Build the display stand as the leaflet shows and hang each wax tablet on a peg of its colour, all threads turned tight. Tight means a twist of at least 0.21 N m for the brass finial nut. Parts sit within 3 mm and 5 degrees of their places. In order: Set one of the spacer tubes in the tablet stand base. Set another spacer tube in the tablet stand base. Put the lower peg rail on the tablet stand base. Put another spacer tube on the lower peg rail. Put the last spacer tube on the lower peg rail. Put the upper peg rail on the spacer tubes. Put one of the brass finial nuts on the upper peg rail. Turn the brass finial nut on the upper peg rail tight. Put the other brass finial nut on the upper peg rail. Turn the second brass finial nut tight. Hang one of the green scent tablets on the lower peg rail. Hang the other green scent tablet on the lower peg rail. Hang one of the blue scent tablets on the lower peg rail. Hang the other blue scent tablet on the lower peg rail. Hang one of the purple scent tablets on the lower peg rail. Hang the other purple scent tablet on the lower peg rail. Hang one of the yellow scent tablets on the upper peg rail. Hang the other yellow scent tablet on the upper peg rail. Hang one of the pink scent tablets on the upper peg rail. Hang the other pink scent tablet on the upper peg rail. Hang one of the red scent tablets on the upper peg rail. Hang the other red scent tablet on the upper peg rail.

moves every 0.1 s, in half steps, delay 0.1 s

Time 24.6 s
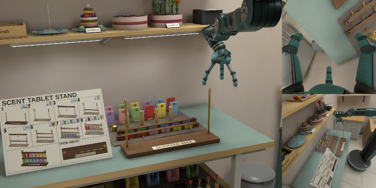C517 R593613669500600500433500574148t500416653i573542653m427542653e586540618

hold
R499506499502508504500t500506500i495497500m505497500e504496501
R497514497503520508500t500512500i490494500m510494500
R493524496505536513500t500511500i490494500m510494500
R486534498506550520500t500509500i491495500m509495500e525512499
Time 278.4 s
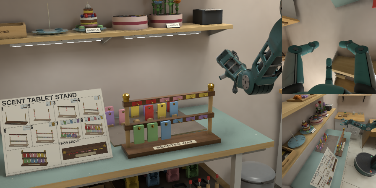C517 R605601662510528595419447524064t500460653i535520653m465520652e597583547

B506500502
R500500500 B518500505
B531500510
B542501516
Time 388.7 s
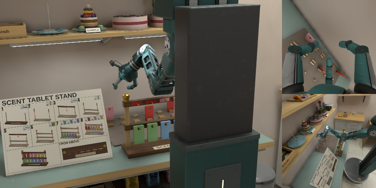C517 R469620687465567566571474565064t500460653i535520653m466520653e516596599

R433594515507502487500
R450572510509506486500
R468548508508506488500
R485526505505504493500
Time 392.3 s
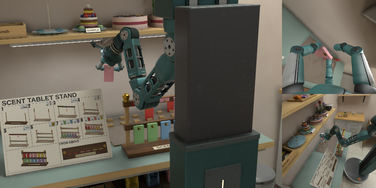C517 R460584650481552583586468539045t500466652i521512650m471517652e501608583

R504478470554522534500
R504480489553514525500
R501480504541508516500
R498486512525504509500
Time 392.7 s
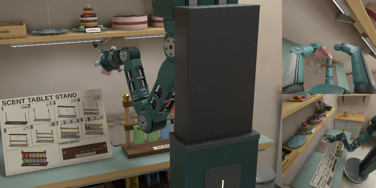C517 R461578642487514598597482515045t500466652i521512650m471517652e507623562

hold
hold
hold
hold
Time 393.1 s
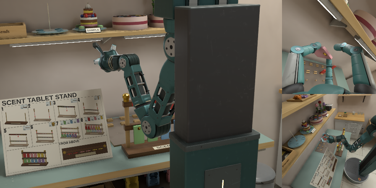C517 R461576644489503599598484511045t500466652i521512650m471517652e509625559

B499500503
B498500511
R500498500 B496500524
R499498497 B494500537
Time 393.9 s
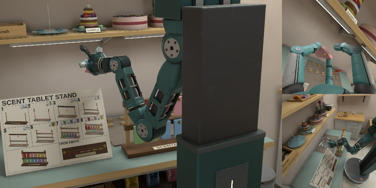C517 R443575628474503597595484526045t500466652i521512650m471517652e503625550

B487499574
R501500498500498500500 B486499576
B487499576
B487499574
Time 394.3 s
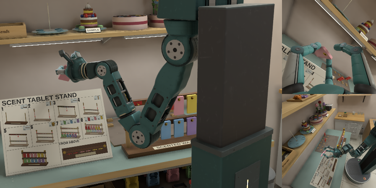C517 R422576598453503588587484547045t500466652i521512650m471517652e498625537

B488499570
B489499563
B491499555
R500500503 B492499545
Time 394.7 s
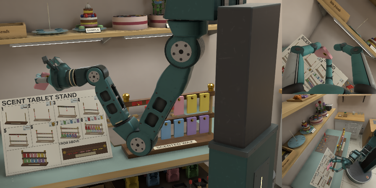C517 R409575567435503576575484565045t500466652i521512650m471517652e495625523

B494500534
B496500522
R500500504 B498500510
R500500504 B496500505
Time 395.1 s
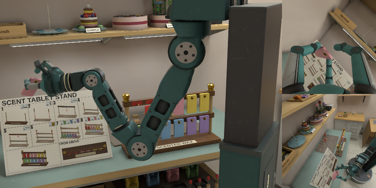C517 R404575550427503568567484572045t500466652i521512650m471517652e495625516

B490500510
B481499519
R506496494 B473499529
B465499535
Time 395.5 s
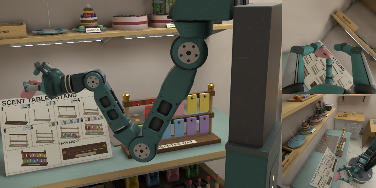C517 R405576544424504565564484575045t500466652i521512650m471517652e499625512

R504496495 B457498543
B451498551
B446497556
R504498499 B441497561
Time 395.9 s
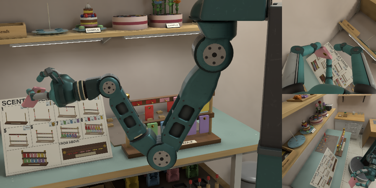C517 R417576516417503555554484583045t500466652i521512650m471517652e513625497

B436496566
R504498499 B434496569
B431495572
B431495571
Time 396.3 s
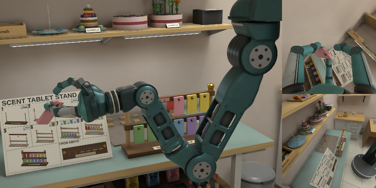C517 R441576477407503537536484592045t500466652i521512650m471517652e539625478

B431495571
B433495569
B434495568
B438496563
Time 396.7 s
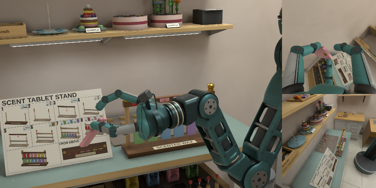C517 R476575441401503516515484598045t500466652i521512650m471517652e571625464

B441496559
B447497554
B453497548
Rt500507498m508494498 B460498541
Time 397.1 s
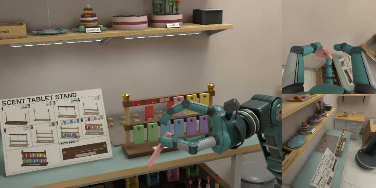C517 R512575417400503497497484599045t500466652i521512650m471517652e601625457

B467498533
R495502503 B475498525
B483499516
R495502502 B492499506
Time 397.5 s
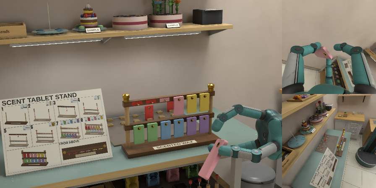C517 R535575407401503486486484598045t500466652i521512650m471517653e618625456

B498499499
B501499494
R496502499500502500500 B502499487
B502499479
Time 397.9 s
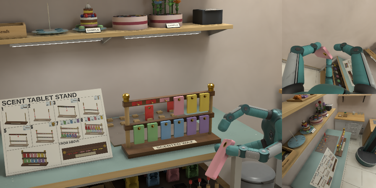C517 R536575408401503486486484598045t500466652i521512650m471517653e620625457

R502498501 B501499472
R499498502 B502499464
B502499456
R498502501 B503499450
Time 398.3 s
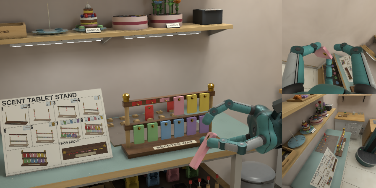C517 R529575420400503496495484599045t500466652i521512650m471517653e617625461

B503499445
R500500502 B504499439
Rm508494497 B503499434
B503499430
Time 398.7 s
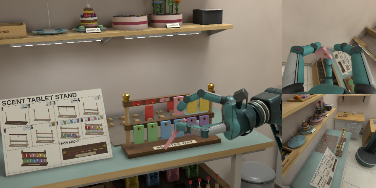C517 R519576440401503510509484598045t500466652i521512650m471517653e612625469

Rm508494497 B504499426
Rm508494497 B504499423
R500500502m508494497 B504498421
Rm508494497 B504498419
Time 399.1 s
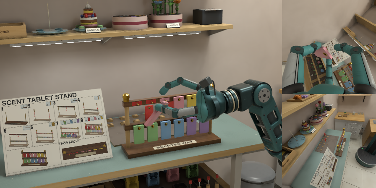C517 R510575478406503534534484593044t500466652i521512650m471516652e607625482

Rm508494497 B504498419
Rm508494497 B504498418
Rm508494497 B504498418
Rm507494497 B504498420
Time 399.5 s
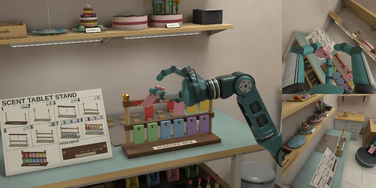C517 R511575517418503557556484581044t500466652i521512650m471516652e606625497

Rm507494497 B503498422
Rm508494497 B503498424
Rm508494498 B503498427
Rm508494498 B503498431
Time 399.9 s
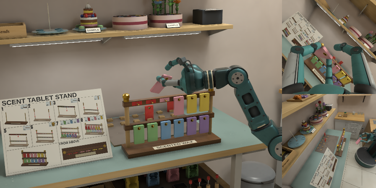C517 R519576549432503573572484568044t500466652i521512650m471517652e608625510

Rm508494498 B502498436
Rm508494497 B502498441
Rm508494497 B502498446
Rm508494497 B501498452
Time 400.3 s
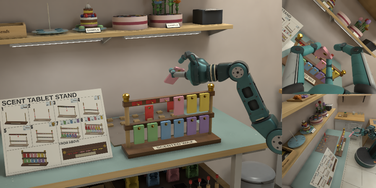C517 R535576581450503587585484550045t500466652i521512650m471517653e612625521

R498500499m508494497 B500498459
Rm508494497 B500498464
R500498497m508494497 B500498471
Rm507494497 B500498479
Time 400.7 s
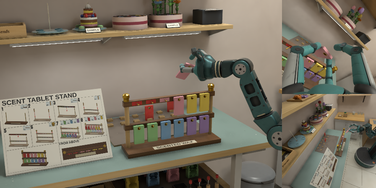C517 R547576596461503592591484538044t500466652i521512650m471516652e616625527

Rm507494497 B499497487
R497500498m507494497
Rm508494498
Rm508494498
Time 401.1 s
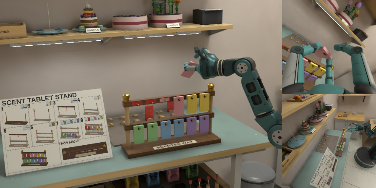C517 R551575601465503594592484535044t500466652i521512650m471517652e617625529

Rm508494498
R502500501m508494497
Rm508494497
Rm508494497
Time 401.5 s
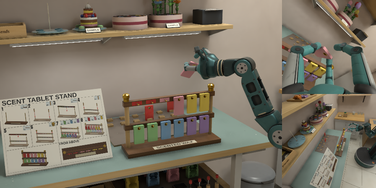C517 R551575601465503594592484535045t500466652i521512650m471517652e617625529

Rm508494497
Rm507494497
Rm507494497
R498502499498500499500m507494497 B500500500
R488516497494500494500m508494498
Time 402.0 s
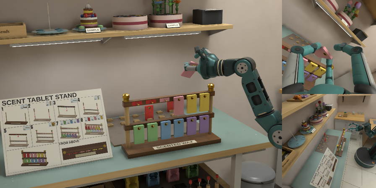C517 R551575601466503594592484534044t500466652i521512650m471517652e617625529

R474536495487498487500m508494498
R456562491476496475500m507494498
R441582488470494466500m508494497
R431594489465492463500m508494497
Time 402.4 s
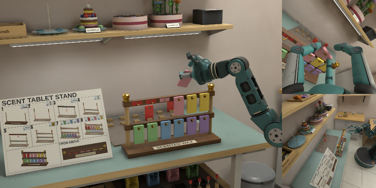C517 R544586599465520592589476539045t500466652i521512650m471517652e614623530

R429598495463492462500m508494497
R430594505467492462500m508494497
R436584513470492466500m507494497
R451558523478494476500m507494497
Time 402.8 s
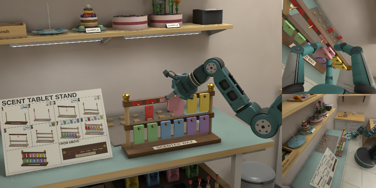C517 R529608598471551581578463551044t500466652i521512650m471517652e603616534

R471532529485498486500m507494498
R488512518493498493500m507494498
Rm507494498
Rm508493497
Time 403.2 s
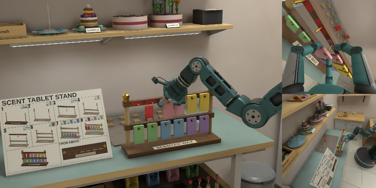C517 R523615603476561575573460556045t500466652i521512650m471517652e596609539

R500500500m508493497
Rm508493497
Rm508493498
R498502506m508494498
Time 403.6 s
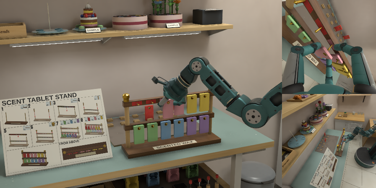C517 R523615603475561575573460556045t500466652i521512650m471517652e596609539

R494502513m508494498
R491502521m508493497
R491502525m508493497
R492502523m508493497
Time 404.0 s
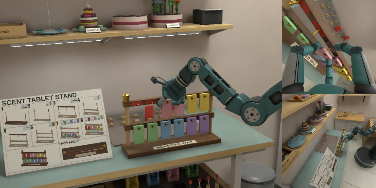C517 R522615606475561575573460556044t500466652i521512650m471517653e595608541

R492504519m508493497
Rm508493497
Rm508493497
Rm508493497
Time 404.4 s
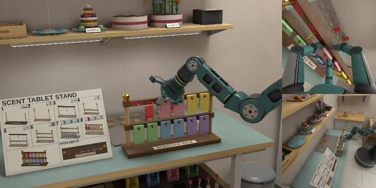C517 R521615609475561575573460556044t500467652i521512650m471517653e595606543

Rm508493497
Rm508493497
Rm508493497
R498500503m508493497
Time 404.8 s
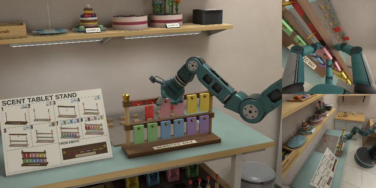C517 R521616609475561575573460556044t500467652i521512650m471517653e595606543

Rt500503499m504497499
Rt500499500m501500500
R499502502i501501500m499500500
Rt500498500i502501500m499501500
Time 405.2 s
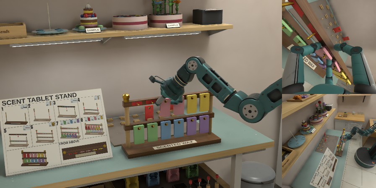C517 R520615609475561575573460556046t500466652i521512650m470517653e595606543

Rt500498500i503502500m498501500
Rt500498500
hold
hold
